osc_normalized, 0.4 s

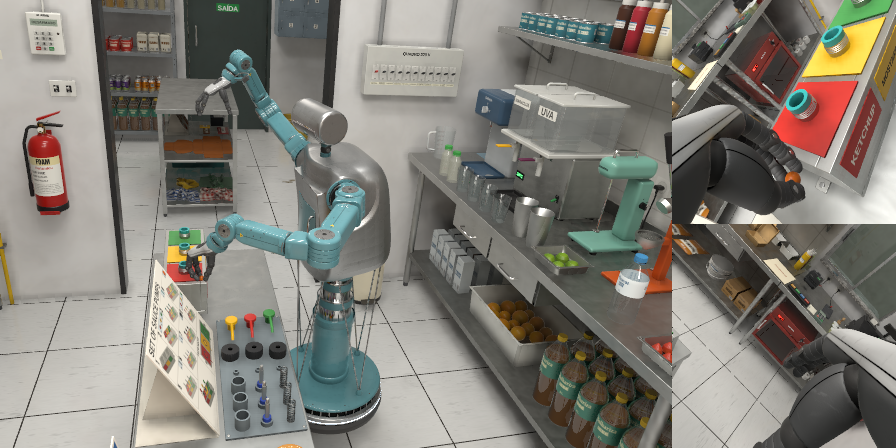R 403 -408 487, 0 0 -100, 100 0 0, 96, tips 15 -12 123, 21 106 124, 4 106 125. L 549 244 147, -1 0 -100, -81 59 0, 7, tips 14 -36 125, 24 -59 126, 6 -59 125. Base. Camera 731 1739 1039, -34 -84 -42, -94 34 8

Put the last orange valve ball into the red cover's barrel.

[0.000, 0.000, 0.000, 0.000, 0.000, 0.000, -1.00, 0.000, 0.000, 0.000, 0.000, 0.000, 0.000, 0.000, 0.000, 0.000, 0.194, -0.467, 0.129, 0.000, 0.000, 0.000, 1.00, 0.000, 0.000, 0.000, 0.000, 0.000, 0.000, 0.000, 0.000, 0.000, 0.000, 0.000, 0.000]
